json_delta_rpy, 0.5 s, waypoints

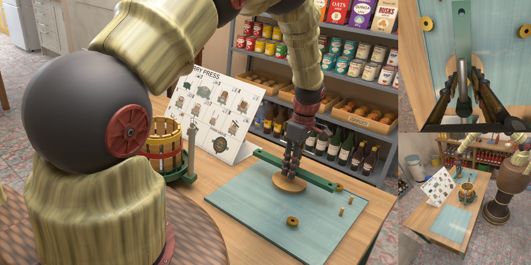R 758 -21 72, 0 0 -100, -99 12 0, 31. Base. Camera -144 -268 678, 72 50 -48, 59 -81 4

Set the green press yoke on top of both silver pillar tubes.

{"arm": {"position": {"x": -38.8, "y": 107.1, "z": 141.2}, "rotation": {"roll": 0.1, "pitch": 0.1, "yaw": 3.6}, "grip": 0.00}}
